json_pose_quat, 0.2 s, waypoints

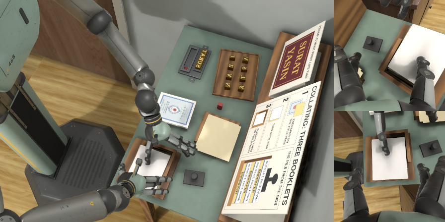R 499 -157 103, 6 60 -80, 99 -11 -1, 126, tips 0 -75 145, 23 102 129, 0 73 147, -23 102 130. L 565 -66 76, 43 -52 -74, -90 -34 -28, 126, tips 0 76 145, 23 -101 131, 0 -74 147, -23 -101 131. Base. Camera 738 -511 1413, -15 42 -90, 96 27 -4
{"right": {"position": [0.499, -0.157, 0.103], "rotation": [0.213, -0.707, -0.633, -0.233], "gripper": 0.126, "thumb": [0.000, -0.075, 0.145], "index": [0.023, 0.102, 0.129], "middle": [0.000, 0.073, 0.147], "ring": [-0.023, 0.102, 0.130]}, "left": {"position": [0.565, -0.066, 0.076], "rotation": [0.079, 0.740, -0.568, 0.351], "gripper": 0.126, "thumb": [0.000, 0.076, 0.145], "index": [0.023, -0.101, 0.131], "middle": [0.000, -0.074, 0.147], "ring": [-0.023, -0.101, 0.131]}, "base": [0.000, 0.000, 0.000]}

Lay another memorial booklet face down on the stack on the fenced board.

{"right": {"position": [0.498, -0.162, 0.103], "rotation": [0.194, -0.714, -0.638, -0.211], "gripper": 0.122, "thumb": [0.000, -0.069, 0.145], "middle": [0.000, 0.068, 0.147]}, "left": {"rotation": [0.079, 0.740, -0.568, 0.352], "index": [0.023, -0.103, 0.129], "ring": [-0.023, -0.103, 0.129]}}
